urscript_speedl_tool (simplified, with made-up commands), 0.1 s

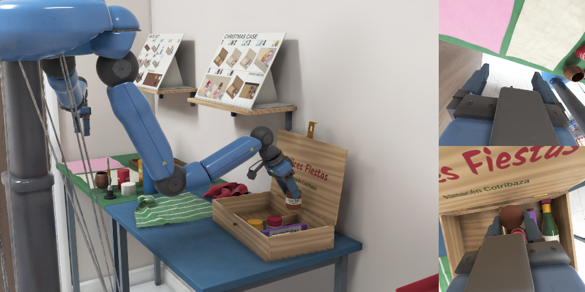R 232 515 1635, 45 87 20, 41 0 -91, 48. L -650 448 2391, 0 100 0, 62 0 -79, 94. Base. Camera 662, 0 21 98, 100 1 0

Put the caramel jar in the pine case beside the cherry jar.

right: speedl(in_tool([-0.041, 0.005, 0.056, 0.00, 0.00, 0.00]), a=5)
right: rq_move(150)
left: speedl(in_tool([0.000, 0.000, 0.000, 0.00, 0.00, 0.00]), a=5)
left: rq_move(0)
set_base([0.000, 0.000, 0.00])
